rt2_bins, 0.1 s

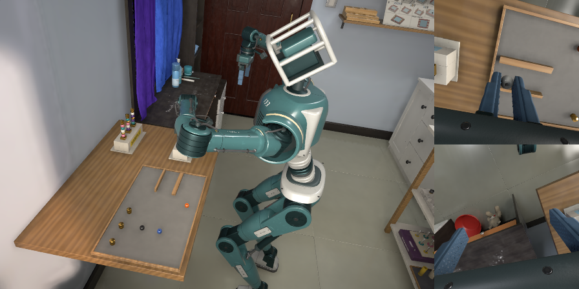R 302 -291 300, 0 0 -100, 0 100 0, 110. L 383 193 149, -1 1 -100, -19 98 1, 16. Base. Camera -13 1121 883, 23 -79 -57, -94 -34 10

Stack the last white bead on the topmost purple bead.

0 128 128 128 128 128 128 0 135 110 133 128 128 128 226 128 128 128
